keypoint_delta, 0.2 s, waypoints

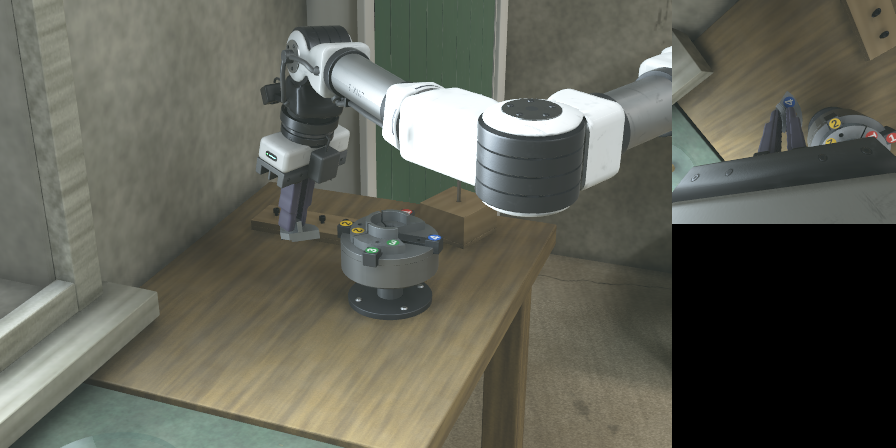R -70 563 1216, -19 97 13, 68 3 74, 9. Base. Camera 687, -1 43 90, 100 3 0

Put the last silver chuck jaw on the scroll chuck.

R552462479548498554550494516 B500499500
